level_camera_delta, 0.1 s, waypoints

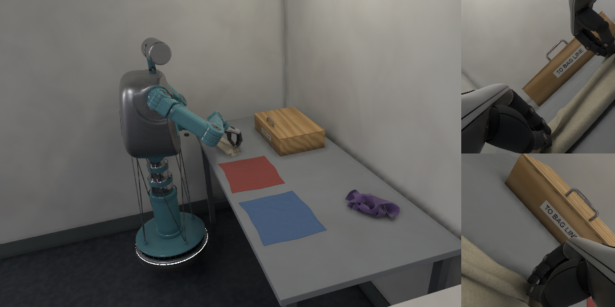R -54 932 1989, 1 100 0, 93 -1 38, 0, tips 16 44 122, 21 56 124, 4 52 124. L -193 931 2153, 51 85 15, -81 53 -23, 0, tips 15 -39 125, 21 -50 126, 4 -46 125. Base. Camera 963, -4 44 90, 100 8 0

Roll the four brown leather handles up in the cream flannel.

R496489498503500492500t502521490i499484493m501493497 L500500500500500501500t506459477i497525486m502512493 B500500500
